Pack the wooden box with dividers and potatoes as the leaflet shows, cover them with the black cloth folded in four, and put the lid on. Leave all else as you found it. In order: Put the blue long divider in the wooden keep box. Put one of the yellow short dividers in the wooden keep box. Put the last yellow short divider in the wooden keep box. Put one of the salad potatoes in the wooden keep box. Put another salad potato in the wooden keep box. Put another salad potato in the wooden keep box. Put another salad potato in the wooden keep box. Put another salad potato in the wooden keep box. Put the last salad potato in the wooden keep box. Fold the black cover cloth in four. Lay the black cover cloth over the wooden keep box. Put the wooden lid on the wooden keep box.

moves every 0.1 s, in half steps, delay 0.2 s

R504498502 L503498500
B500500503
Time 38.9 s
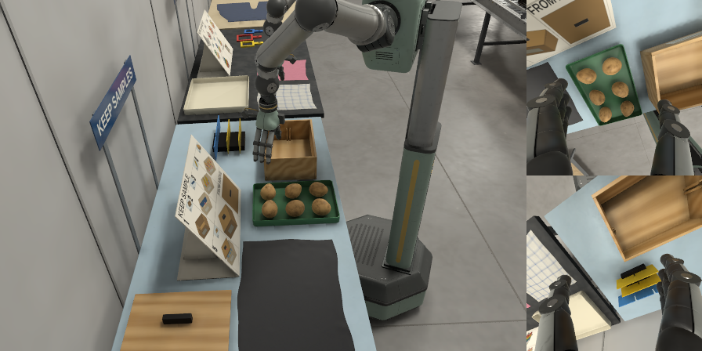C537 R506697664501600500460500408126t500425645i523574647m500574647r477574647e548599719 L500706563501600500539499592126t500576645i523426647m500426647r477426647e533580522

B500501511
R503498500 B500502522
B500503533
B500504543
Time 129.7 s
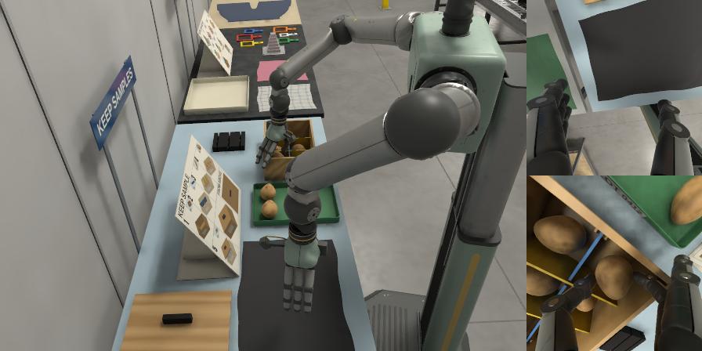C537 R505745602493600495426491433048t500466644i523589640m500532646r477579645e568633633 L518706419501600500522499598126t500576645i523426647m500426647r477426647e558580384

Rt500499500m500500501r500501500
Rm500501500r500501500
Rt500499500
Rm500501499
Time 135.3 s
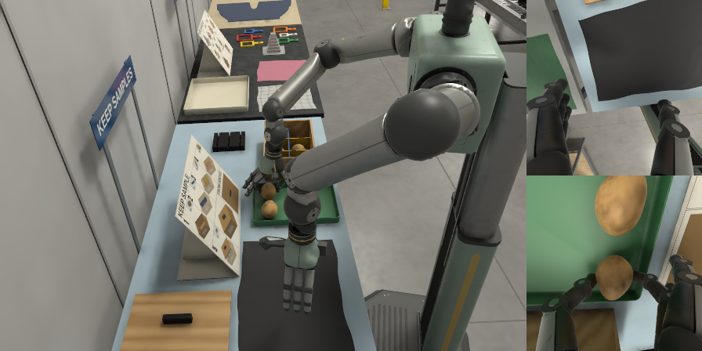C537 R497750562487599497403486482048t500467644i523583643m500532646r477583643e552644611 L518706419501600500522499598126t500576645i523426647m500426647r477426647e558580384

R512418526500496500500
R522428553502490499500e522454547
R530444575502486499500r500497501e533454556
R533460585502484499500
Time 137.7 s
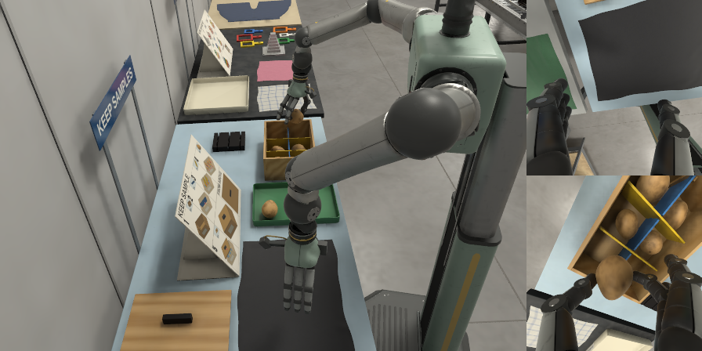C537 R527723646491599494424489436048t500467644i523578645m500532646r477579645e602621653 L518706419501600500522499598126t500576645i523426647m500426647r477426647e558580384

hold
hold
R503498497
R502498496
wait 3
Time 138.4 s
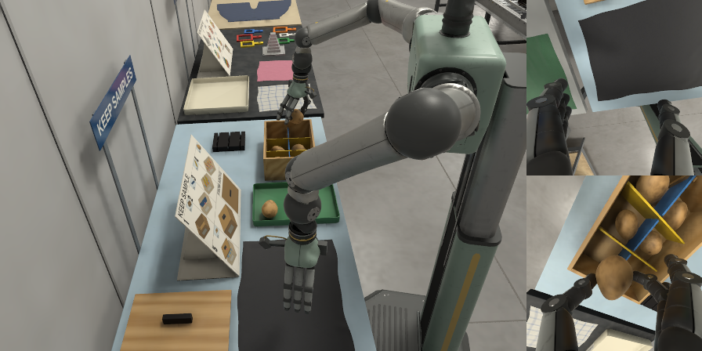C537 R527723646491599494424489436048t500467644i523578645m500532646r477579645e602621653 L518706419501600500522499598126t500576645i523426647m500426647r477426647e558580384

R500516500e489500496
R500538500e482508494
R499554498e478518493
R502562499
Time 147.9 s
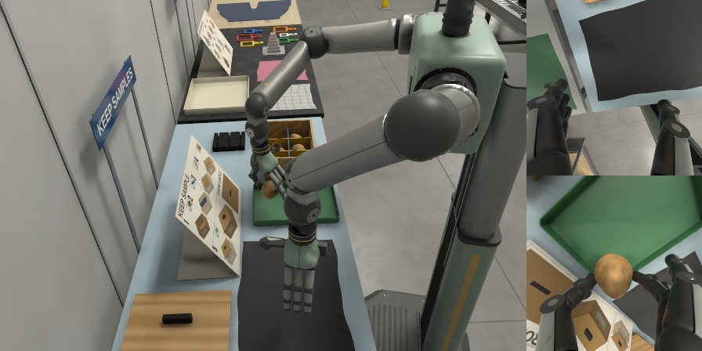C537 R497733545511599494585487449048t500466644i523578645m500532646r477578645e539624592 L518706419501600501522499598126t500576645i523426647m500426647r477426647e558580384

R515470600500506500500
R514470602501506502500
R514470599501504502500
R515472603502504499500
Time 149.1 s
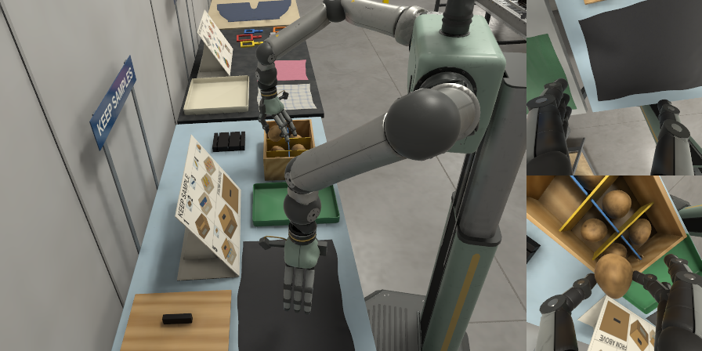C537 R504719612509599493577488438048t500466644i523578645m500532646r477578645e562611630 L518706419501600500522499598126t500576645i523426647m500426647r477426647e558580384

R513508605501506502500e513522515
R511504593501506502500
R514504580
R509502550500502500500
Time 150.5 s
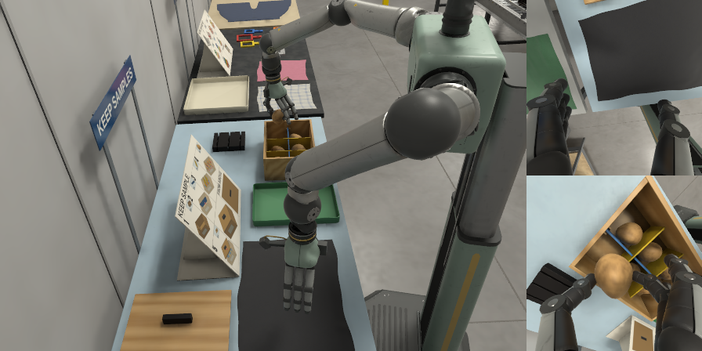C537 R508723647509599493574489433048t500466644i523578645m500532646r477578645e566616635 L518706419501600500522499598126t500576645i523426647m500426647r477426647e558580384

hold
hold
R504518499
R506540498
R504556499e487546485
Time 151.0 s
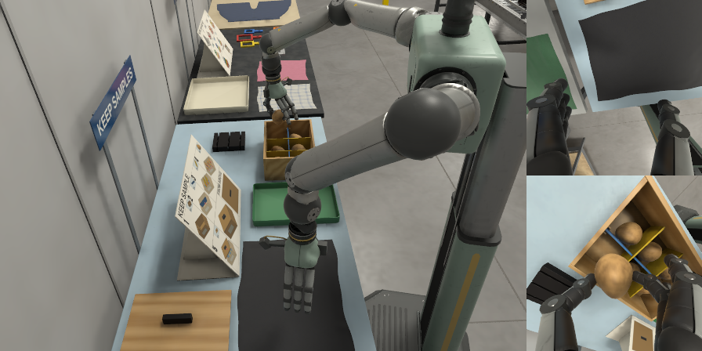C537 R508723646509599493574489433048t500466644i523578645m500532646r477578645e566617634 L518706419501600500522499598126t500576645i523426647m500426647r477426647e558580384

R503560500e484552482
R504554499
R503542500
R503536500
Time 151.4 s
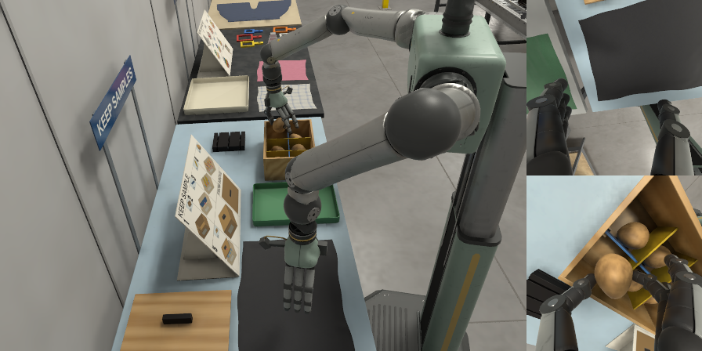C537 R508734646509599493574488433048t500466644i523578645m500532646r477578645e564624632 L518706419501600500522499598126t500576645i523426647m500426647r477426647e558580384

R503528497
R503516497
R503504500t500525493m500463487
Rt500509498m500487497
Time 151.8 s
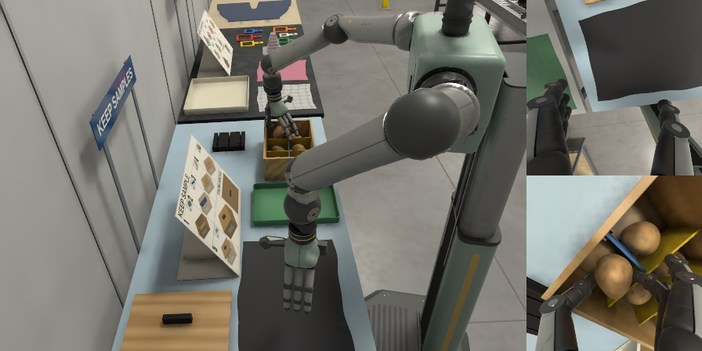C537 R508743646509599493574489433048t500466644i523578645m500532646r477578645e562631629 L518706419501600500522499598126t500576645i523426647m500426647r477426647e558580384

Rt500499500m500499500
Rm500500499
Rt500499500m500499500
Rm500500499
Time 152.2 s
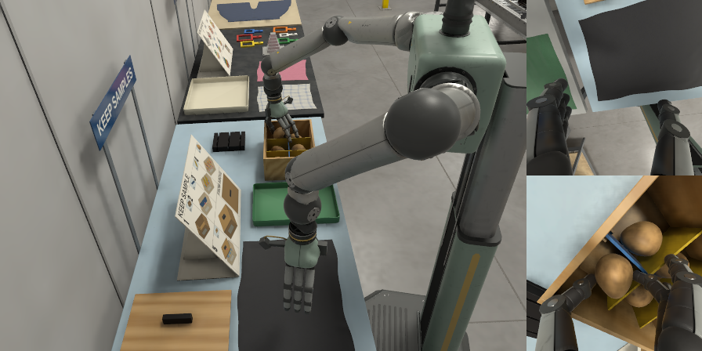C537 R508744646509599493574489433052t500464644i523578645m500534647r477578645e562631629 L518706419501600500522499598126t500576645i523426647m500426647r477426647e558580384

Rm500501500
hold
hold
hold
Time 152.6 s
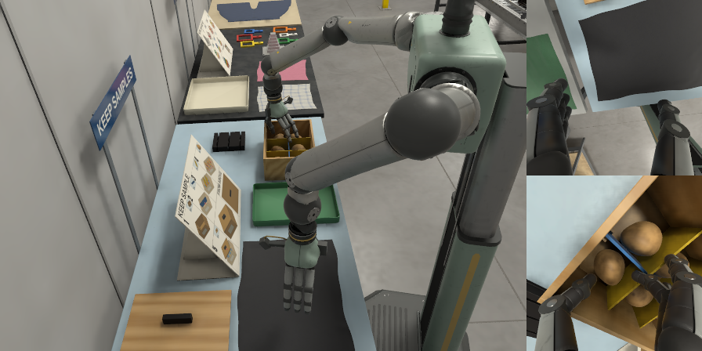C537 R508744646509599493574489433051t500464644i523578645m500533646r477578645e562631629 L518706419501600500522499598126t500576645i523426647m500426647r477426647e558580384

R503474500
R503446500t500499500m500502500
R503424500t500498500i500509496m500503500r500509495
R506412498500498500500i500517491r500515491
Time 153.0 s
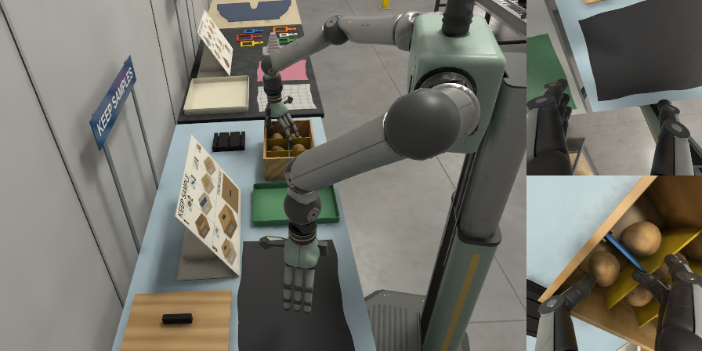C537 R508742646509599493574489433052t500464644i523578645m500534646r477578645e563630630 L518706419501600500522499598126t500576645i523426647m500426647r477426647e558580384

R505402493501492502500t500497501i500516490m500503501r500517490
R504396486501486502500t500497501i500512491r500515490
R505396478500482503500i500510492r500511492
R503392473501478504500
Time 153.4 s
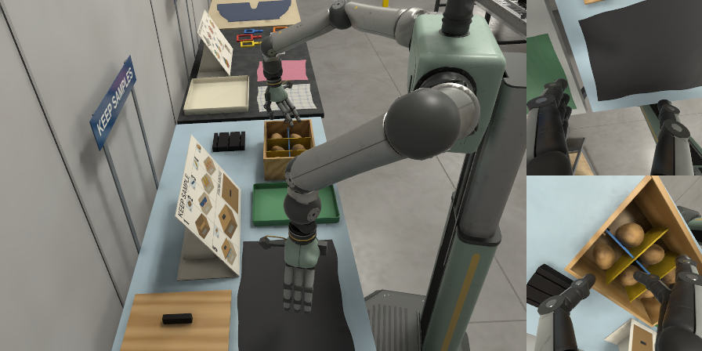C537 R508723646508600494576490435056t500463644i523592638m500536646r477591638e568617636 L518706419501600500522499598126t500576645i523426647m500426647r477426647e558580384

R506394474503474503500i500505496r500504497e521438506
R505394472503474503500r500502498e514436498
R505396472501476504500e516432494
R505394472501476504500e515432490
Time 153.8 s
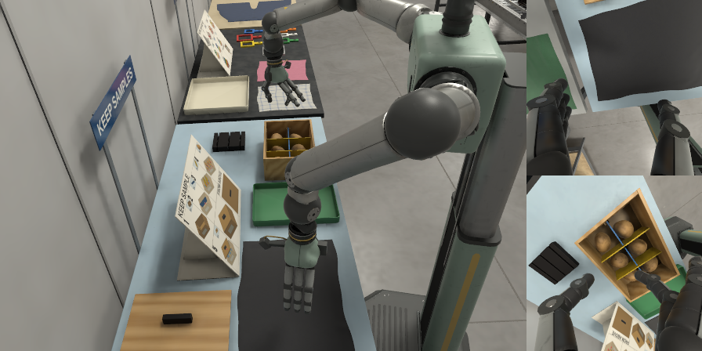C537 R508700641506600497586493449060t500461645i523601630m500538647r477602630e575604640 L518706419501600500522499598126t500576645i523426647m500426647r477426647e558580384

R505394472501474504500r500503497e513428484
R503400473503476503500e512426477
R503408476503478503500r500504496e510432475
R506428482503482503500e507454481
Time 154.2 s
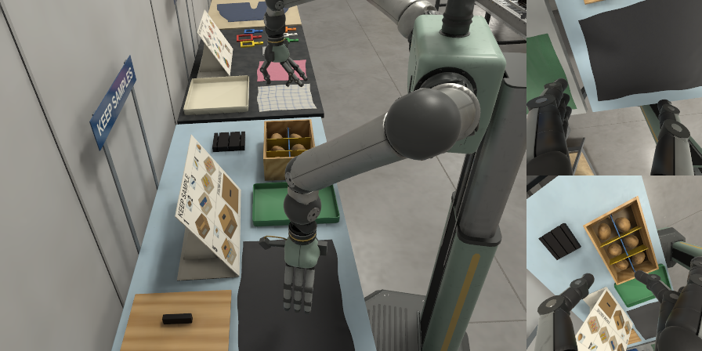C537 R509677635502600498594497466060t500460645i523602629m500538647r477599632e580589639 L518706419501600500522499598126t500576645i523426647m500426647r477426647e558580384

R503458492r500504496e501478489
Rr500504496e495494494
R501500502
hold
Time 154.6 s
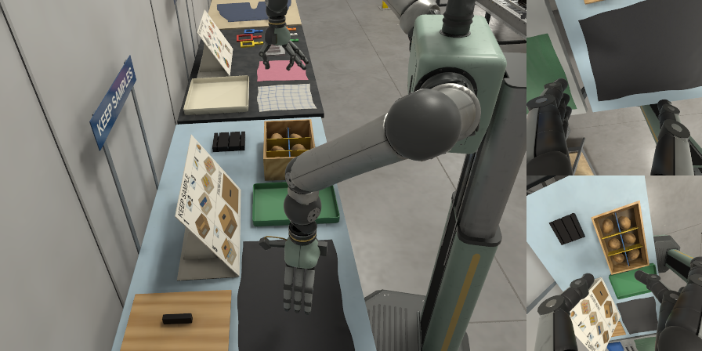C537 R509662631500600501597500478060t500460645i523602629m500538647r477600632e583578635 L518706419501600500522499598126t500576645i523426647m500426647r477426647e558580384

hold
hold
hold
L504498499500498500500
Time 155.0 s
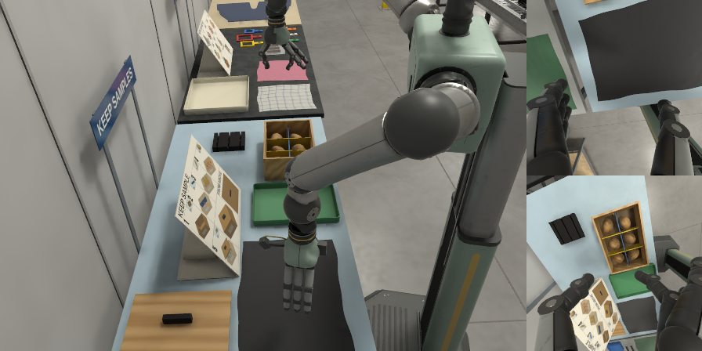C537 R509662631500600500597500478060t500460645i523602629m500538647r477600632e582578635 L518706419501600500522499598126t500576645i523426647m500426647r477426647e558580384

L503498497501496502500
R503500500 L503498497503492500500
L503500497503488500500
L503500495504484502500e511516488
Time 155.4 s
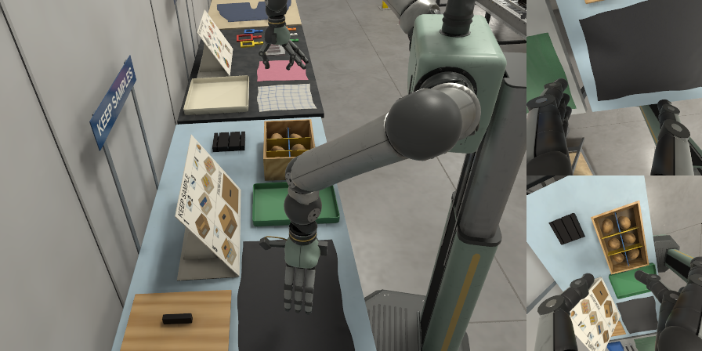C537 R509662631500600500597500477060t500460645i523602629m500538647r477600632e582578635 L519706419501600501521499598126t500576645i523426647m500426647r477426647e559580383

L503500495504482502500
L505500496506480500500e517518483
L506502498508478501500
L506504500510474499500e521528479
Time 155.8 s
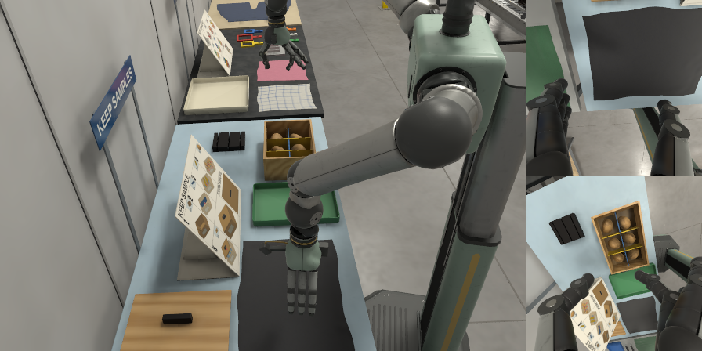C537 R509662631500600500597500477060t500460645i523602629m500538647r477600632e582578635 L519706418500600504509496599126t500576645i523426647m500426647r477426647e562582381

L507506505510472499500e521534479
L507508508511470498500e521536479
L506510513513470497500e519542479
L506512519515470495500e519546479
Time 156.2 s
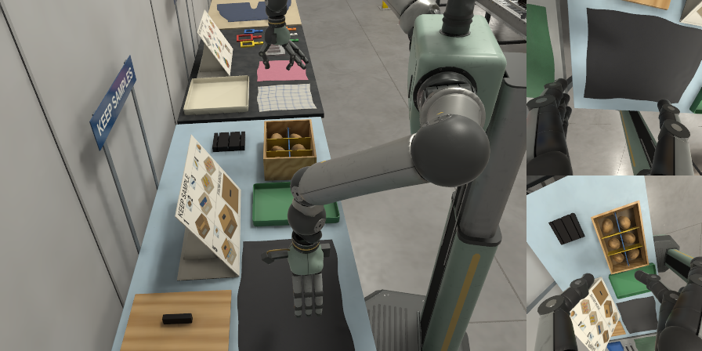C537 R509662631500600500597500477060t500460645i523602629m500538647r477600632e582578635 L519708419499599512487488599126t500576645i523426647m500426647r477426647e568589375

L505514525515468495500e516552481
L503514531516468494500e514556483
L503514540518470493500e510562487
L502516548519470492500e505566490
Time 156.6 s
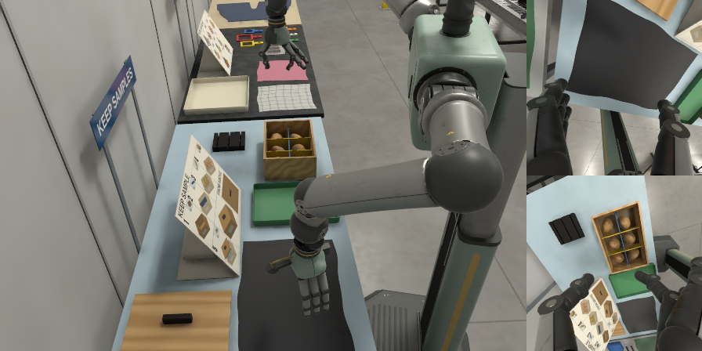C537 R509662631500600500597500477060t500460645i523602629m500538647r477600632e582578635 L520710423498598521466480592126t500576645i523426647m500426647r477426647e572597372

L500514558519470489500e498564491
L498512565520474486500e486564496
L497510574520476486500e480566504
L496506578518478484500e480568507
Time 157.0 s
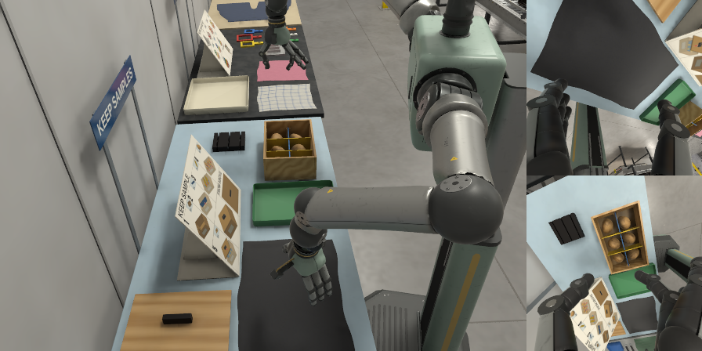C537 R509662631500600500597500477060t500460645i523602629m500538647r477600632e582578635 L519714436499593536442470576126t500576645i523426647m500426647r477426647e572613370

L495502583518480484500e471562512
L496498588517482483500e459554520
L495492589514486483500e453550525
L496490590511490482500e445546531
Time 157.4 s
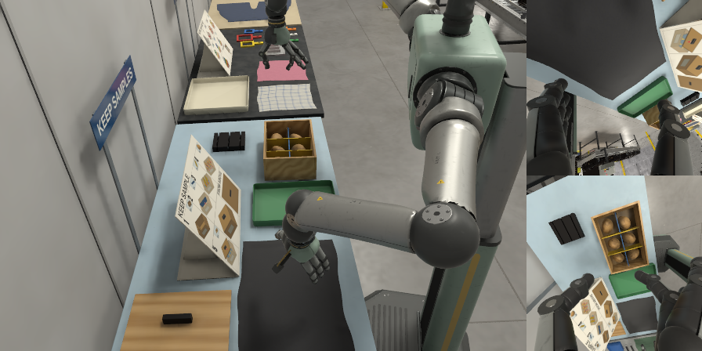C537 R509662631500600500597500477060t500460645i523602629m500538647r477600632e582578635 L518715452503588548429469563126t500576645i523426647m500426647r477426647e568623371

L499488591508492482500e439534536
L499484588506492482500e437528541
L501480584503494482500e437522543
L501478578500496484500e433508547
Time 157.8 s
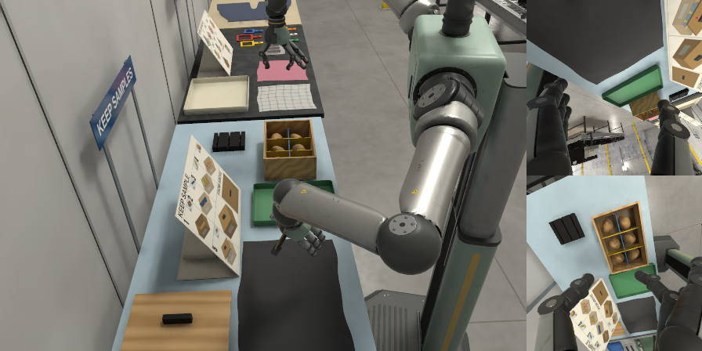C537 R509662631500600500597500477060t500460645i523602629m500538647r477600632e582578635 L517713471510583555420474553126t500576645i523426647m500426647r477426647e557632377

L502476570495498485500e432496550
L502476564491498487500e432484553
L501476557488498489500e433478557
L500478550486498493500e441468554
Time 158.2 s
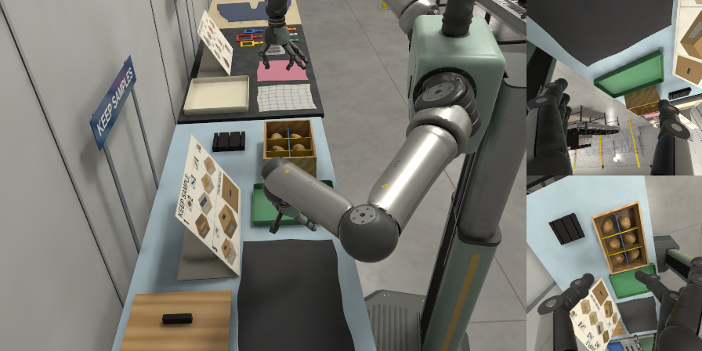C537 R509662631500600500597500477060t500460645i523602629m500538647r477600632e583578635 L516708490520581555415487551126t500576645i523426647m500426647r477426647e539633390

L500478540485496495500e443464557
L496478530480496496500e450456556
L494480521480496498500e455450555
L489480515479494500500e458444555
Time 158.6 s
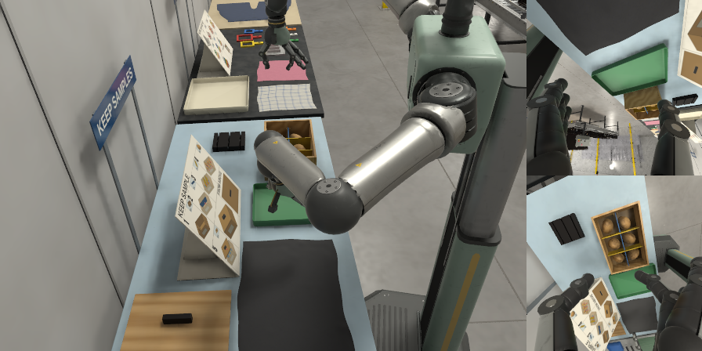C537 R509662631500600500597500477060t500460645i523602629m500538647r477600632e583578635 L516705499523585547413496550126t500576645i523426647m500426647r477426647e530627398

L487480509479492503500e468446551
L484478503478492505500e474442549
L483478496478492505500e478440545
L481478493478490505500e482440547
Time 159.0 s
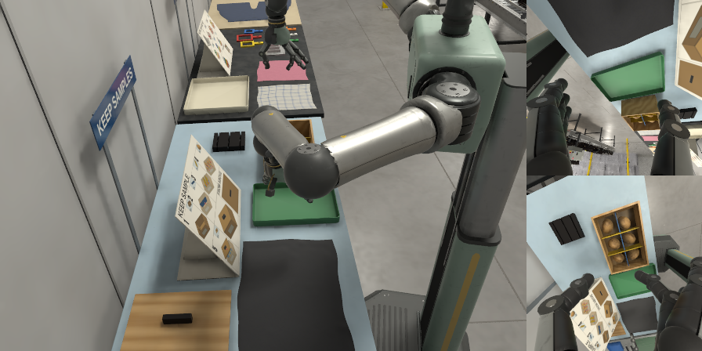C537 R509662631500600500597500477060t500460645i523602629m500538647r477600632e583578635 L513701503521592534411504545126t500576645i523426647m500426647r477426647e521616409

L478480490480488507500e488444544
L477478488481490508500e493448541
L477478485482490510500e496450538
L479478484484490512500e499454533
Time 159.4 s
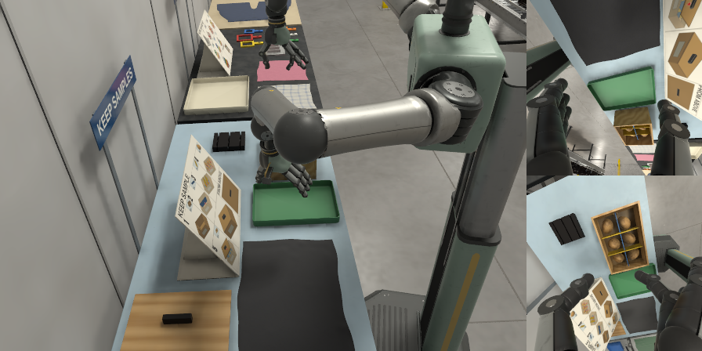C537 R509662631500600500597500477060t500460645i523602629m500538647r477600632e583578635 L508696501515597520408507537126t500576645i523426647m500426647r477426647e518603418

L479478484485490510500e500458531
L481480484488490508500e502464527
L483482486491490508500e502468524
L487486488491492508500e501476520
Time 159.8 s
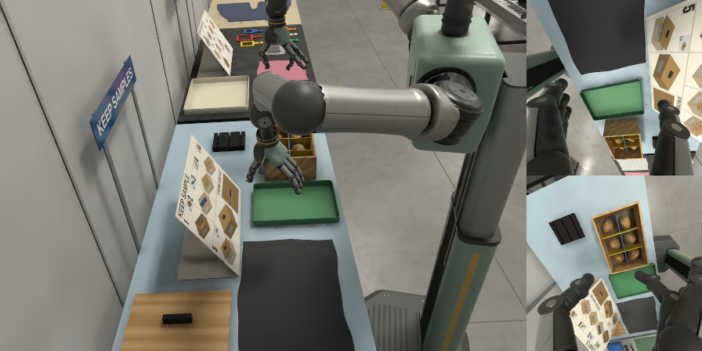C537 R509662631500600500597500477060t500460645i523602629m500538647r477600632e583578635 L502692498507599508405504530126t500576645i523426647m500426647r477426647e518592425

L491488489492494507500e502482517
L493490492495496504500e502486514
L498492494497498503500
hold
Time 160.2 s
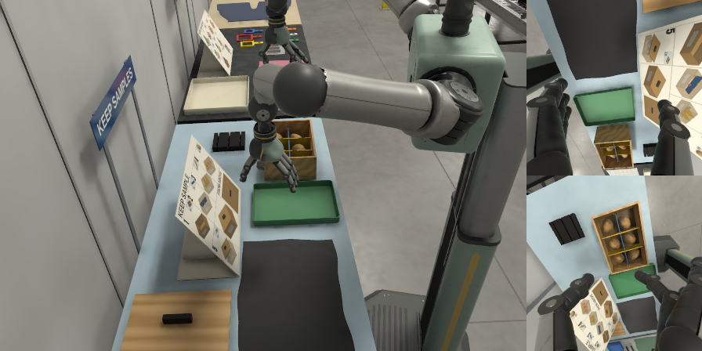C537 R509662631500600500597500477060t500460645i523602629m500538647r477600632e583578635 L499689495501600502403501523126t500576645i523426647m500426647r477426647e519586428

hold
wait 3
L503498497
L505498496
hold
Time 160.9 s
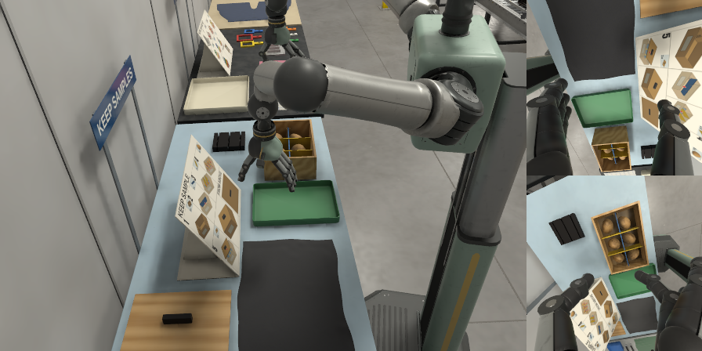C537 R509662631500600500597500477060t500460645i523602629m500538647r477600632e583578635 L498688494500600500403500522126t500576645i523426647m500426647r477426647e519585429

hold
hold
B498504500
B494513500
B489526499
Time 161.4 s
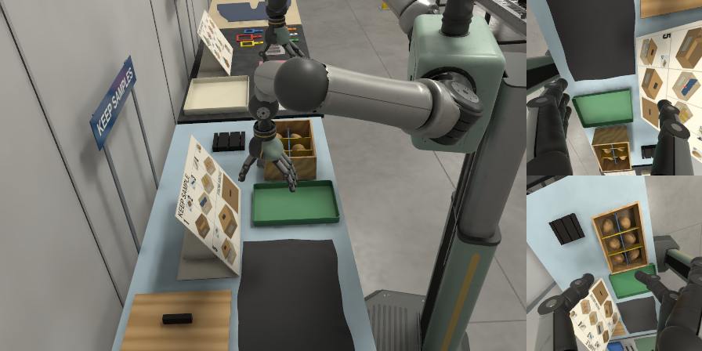C537 R509662631500600500597500477060t500460645i523602629m500538647r477600632e583578635 L498688494500600500403500522126t500576645i523426647m500426647r477426647e519585429

B484538499
B480547499
B477553499
B476554498
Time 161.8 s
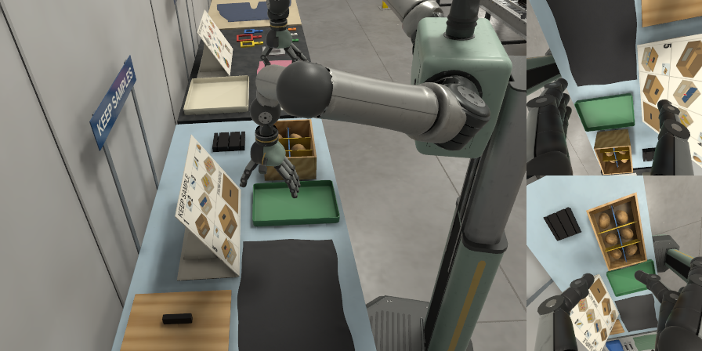C537 R511663622500600500597500477060t500460645i523602629m500538647r477600632e585578625 L500688485500600499403500523126t500576645i523426647m500426647r477426647e521585417

B477553498
B480547499
B483539499
B488529499
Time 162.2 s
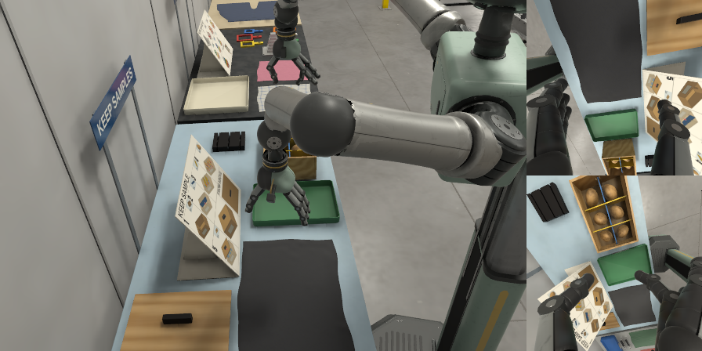C537 R517661595500600501597500477060t500460645i523602629m500538647r477600632e590578600 L505688458500600501403500523126t500576645i523426647m500426647r477426647e525585393

B493517500
hold
hold
hold
